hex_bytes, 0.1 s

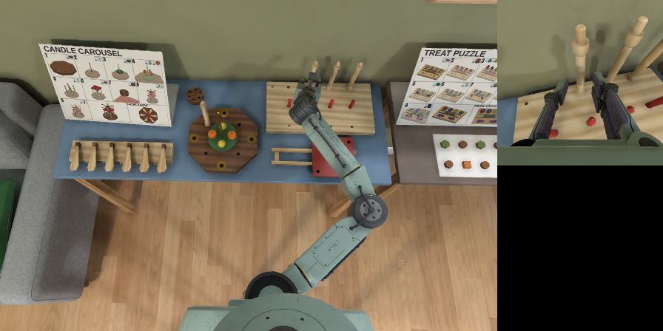R 226 1115 719, 23 57 79, 96 0 -28, 42. Base. Camera 1236, 0 94 33, 100 0 0

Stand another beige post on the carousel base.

7FB7FD855800800800A6D800800800
